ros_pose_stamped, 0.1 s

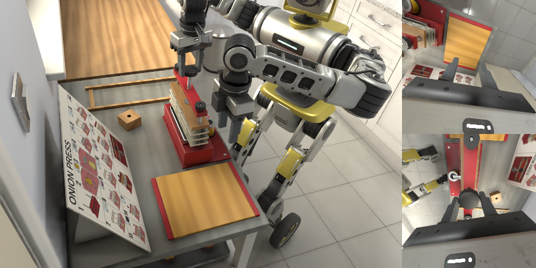R 409 -126 280, 0 0 -100, 99 -15 0, 47. L 509 125 271, -1 0 -100, 34 94 0, 48. Base. Camera 990 494 801, -54 -51 -67, -73 68 6
right_pose: {position: {x: 0.4086, y: -0.1260, z: 0.2804}, orientation: {x: 0.758, y: 0.652, z: 0.000, w: 0.001}}
right_gripper: {position: 0.0465}
left_pose: {position: {x: 0.5093, y: 0.1250, z: 0.2715}, orientation: {x: -0.173, y: -0.985, z: -0.001, w: 0.003}}
left_gripper: {position: 0.0479}
base: {forward: 0.0000, left: 0.0000, turn_left: 0.000}

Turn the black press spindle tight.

right_pose: {position: {x: 0.4078, y: -0.1266, z: 0.2804}, orientation: {x: 0.889, y: 0.457, z: 0.000, w: 0.001}}
right_gripper: {position: 0.0416}
left_pose: {position: {x: 0.5090, y: 0.1249, z: 0.2715}, orientation: {x: -0.173, y: -0.985, z: -0.001, w: 0.003}}
